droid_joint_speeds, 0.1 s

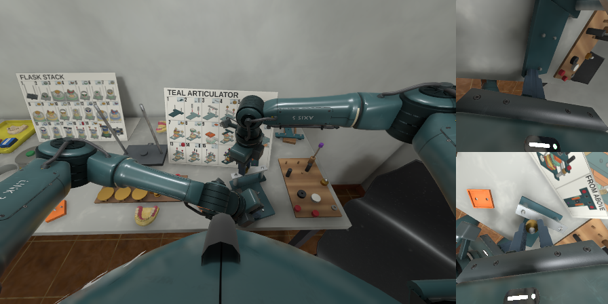R joints 89 25 -100 99 -93 80 -161, 437 -65 107, 0 0 -100, 82 -58 0, 23. L joints 71 18 -108 115 -140 46 -50, 320 -95 29, 16 -57 -81, 22 -78 59, 0. Torso joints 404. Base. Head -2 47. Camera 109 -2 532, 69 -2 -73, -3 -100 0

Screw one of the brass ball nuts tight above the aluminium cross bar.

[-0.10, -0.15, -0.03, -0.14, -0.07, -0.09, -0.12, 1.00, 0.00, -0.01, 0.00, -0.01, 0.00, 0.00, 0.00, 1.00, 0.000, 0.000, 0.000, 0.00, 0.00, 0.00]
